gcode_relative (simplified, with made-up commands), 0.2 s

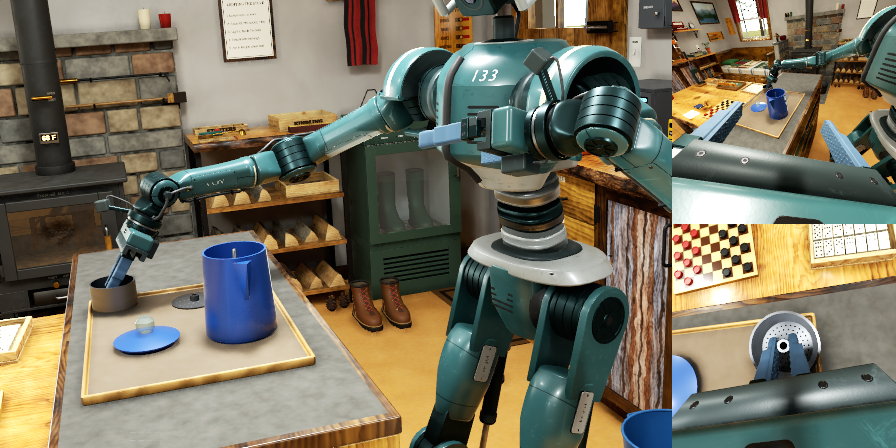R 677 -411 58, 54 -7 -84, -12 -99 0, 15. L 350 291 360, 23 -95 -21, -93 -16 -32, 110. Base. Camera 956 1094 525, -45 -86 -25, -88 48 -7

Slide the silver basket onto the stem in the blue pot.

T1 G91 G1 X-1.4 Y2.6 Z31.8 A0.0 B0.0 C2.4 S0.3
